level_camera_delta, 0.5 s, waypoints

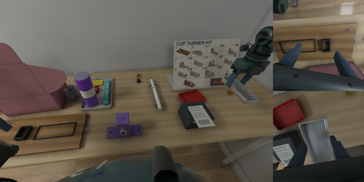R 461 354 414, 1 100 -1, 100 0 10, 57. L -476 357 201, 0 100 0, -98 0 18, 80. Base. Head 10 44. Camera 537, 0 70 72, 100 0 0

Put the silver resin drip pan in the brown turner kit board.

R500499500500500500496 L500500500 B487557500
